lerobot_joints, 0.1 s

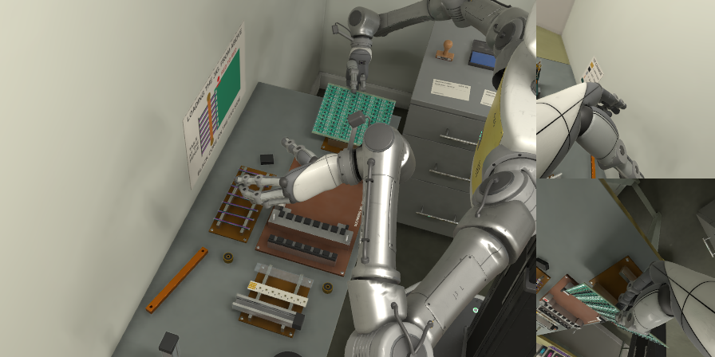R joints 26 68 -62 52 -38 85 -137, 465 -441 111, -20 98 0, 0 0 -100, 0, tips 17 42 134, 25 55 135, 6 55 134, -11 46 60. L joints 49 79 -10 144 -131 100 -24, 535 278 554, 84 -43 -33, -40 -90 16, 104, tips 9 10 133, 25 -112 135, 7 -113 135, -11 -113 131. Torso joints 821. Base. Camera 318 1043 1465, 17 -62 -77, -96 -28 1
{"right_j1.pos": 25.9, "right_j2.pos": 67.6, "right_j3.pos": -62.1, "right_j4.pos": 51.8, "right_j5.pos": -38.5, "right_j6.pos": 85.3, "right_j7.pos": -137.4, "right_grip.pos": 0, "right_thumb_x.pos": 17.2, "right_thumb_y.pos": 42.2, "right_thumb_z.pos": 133.9, "right_index_x.pos": 25.4, "right_index_y.pos": 55.3, "right_index_z.pos": 135.0, "right_middle_x.pos": 5.7, "right_middle_y.pos": 55.3, "right_middle_z.pos": 134.3, "right_ring_x.pos": -10.7, "right_ring_y.pos": 46.2, "right_ring_z.pos": 60.3, "left_j1.pos": 49.1, "left_j2.pos": 79.2, "left_j3.pos": -9.8, "left_j4.pos": 143.8, "left_j5.pos": -131.4, "left_j6.pos": 99.6, "left_j7.pos": -24.4, "left_grip.pos": 100, "left_thumb_x.pos": 8.8, "left_thumb_y.pos": 9.9, "left_thumb_z.pos": 133.1, "left_index_x.pos": 24.9, "left_index_y.pos": -112.5, "left_index_z.pos": 134.8, "left_middle_x.pos": 6.5, "left_middle_y.pos": -112.5, "left_middle_z.pos": 135.3, "left_ring_x.pos": -11.4, "left_ring_y.pos": -113.3, "left_ring_z.pos": 131.3, "t1.pos": 821.3, "forward.pos": 0.0, "left.pos": 0.0, "turn_left.pos": 0.0}

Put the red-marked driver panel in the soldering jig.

{"right_j1.pos": 18.9, "right_j2.pos": 71.0, "right_j3.pos": -57.9, "right_j4.pos": 64.3, "right_j5.pos": -35.2, "right_j6.pos": 73.8, "right_j7.pos": -131.3, "right_grip.pos": 0, "right_thumb_x.pos": 17.2, "right_thumb_y.pos": 62.3, "right_thumb_z.pos": 125.9, "right_index_x.pos": 23.4, "right_index_y.pos": 47.6, "right_index_z.pos": 131.9, "right_middle_x.pos": 5.5, "right_middle_y.pos": 47.8, "right_middle_z.pos": 130.6, "right_ring_x.pos": -10.7, "right_ring_y.pos": 46.0, "right_ring_z.pos": 60.6, "left_j1.pos": 49.0, "left_j2.pos": 79.2, "left_j3.pos": -9.7, "left_j4.pos": 143.9, "left_j5.pos": -131.4, "left_j6.pos": 99.6, "left_j7.pos": -24.3, "left_grip.pos": 100, "left_thumb_x.pos": 8.8, "left_thumb_y.pos": 9.9, "left_thumb_z.pos": 133.1, "left_index_x.pos": 24.9, "left_index_y.pos": -112.5, "left_index_z.pos": 134.8, "left_middle_x.pos": 6.5, "left_middle_y.pos": -112.5, "left_middle_z.pos": 135.3, "left_ring_x.pos": -11.4, "left_ring_y.pos": -113.3, "left_ring_z.pos": 131.3, "t1.pos": 821.3, "forward.pos": 0.1, "left.pos": 0.0, "turn_left.pos": 0.0}
